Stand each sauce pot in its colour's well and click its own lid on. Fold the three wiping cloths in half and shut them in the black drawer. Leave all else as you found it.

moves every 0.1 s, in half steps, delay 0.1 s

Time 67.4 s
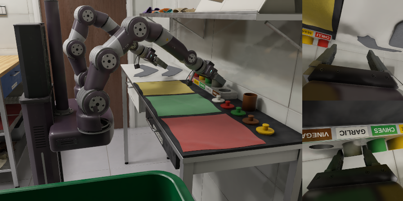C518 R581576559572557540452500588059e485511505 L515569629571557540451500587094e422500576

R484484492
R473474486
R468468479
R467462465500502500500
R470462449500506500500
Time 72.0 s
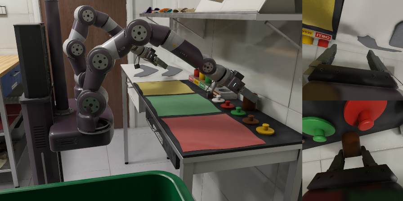C518 R599576497582557507491500600051e490513487 L515569629571557540451500587094e422500576

R487454511500498500500e481478501
R482456535500494500500e476484508
R476464560500490500500e475484514
R474476576500486500500e480488517
R473484585500482500500e484492519
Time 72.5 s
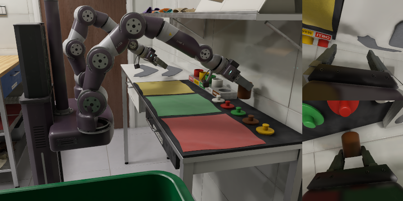C518 R595567506581557512486500599051e485508489 L515568629571557540451500587094e422500576

R472492589500482500500e485496519
R472496589501482498500e489498521
R473500585501482498500e493500521
R475502582500484500500e496500521
R479504570500486500500e498502517
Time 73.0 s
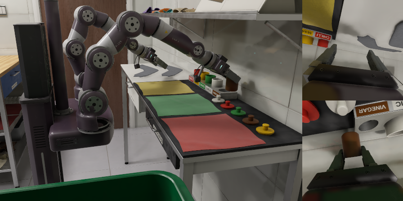C518 R589566528579557524470500595051e481507494 L515569629571557540451500587094e422500576

R482502556502488501500e499502515
R487500538502492501500e499502511
R490498524500494500500e499500506
R494498512e498500504
Re499500502
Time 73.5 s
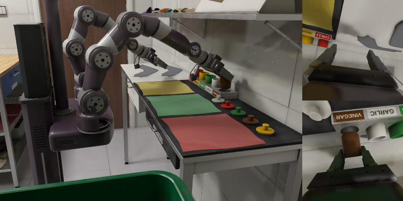C518 R585567540576557531463500593051e481507498 L515569629571557540451500587094e422500576

hold
hold
hold
R499500497
R499504497
R501506498
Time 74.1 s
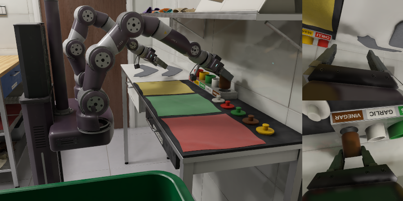C518 R585567540576557531463500593051e481507498 L515569629571557540451500587094e422500576

R500508500501502498500
R498508499
R496510498
R498510499500500500500
R498508499
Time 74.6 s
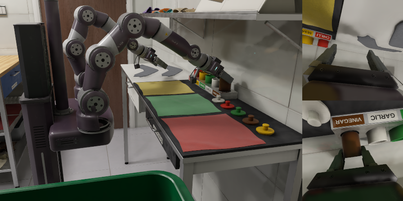C518 R585570540577557530463500593051e482508498 L515569629571557540451500587094e422500576

R498508499
R498508499
R498510499
R498510499
R498510499
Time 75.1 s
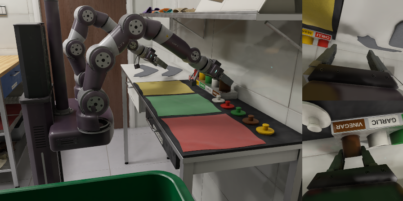C518 R586573540576557530463500593051e483509499 L515569629571557540451500587094e422500576

R498508499e507494504 Le500502500
R498508499e505496503
R498508499e504500502
R498508499e504502502
R497508501e504502502
